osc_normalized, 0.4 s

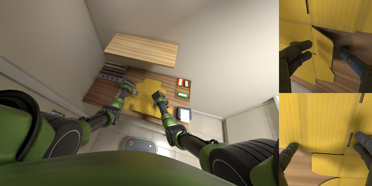R 492 -153 18, 0 1 -100, -2 100 1, 106, tips 0 -62 145, 12 61 146, -12 61 146. L 603 139 32, 13 -42 -90, 23 89 -38, 50, tips 0 35 146, 12 -32 146, -12 -33 146. Base. Head 8 61. Camera 95 11 981, 48 7 -87, 14 -99 0

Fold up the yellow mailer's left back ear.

[0.000, 0.000, 0.000, 0.000, 0.000, 0.000, -0.65, 0.000, 0.000, 0.000, 0.000, 0.000, 0.000, 0.000, 0.000, 0.000, -0.039, -0.241, 0.207, -0.019, 0.003, -0.003, 0.21, 0.000, 0.000, 0.000, 0.000, 0.000, 0.000, 0.000, 0.000, 0.000, 0.000, 0.000, 0.000, 0.000, 0.000]
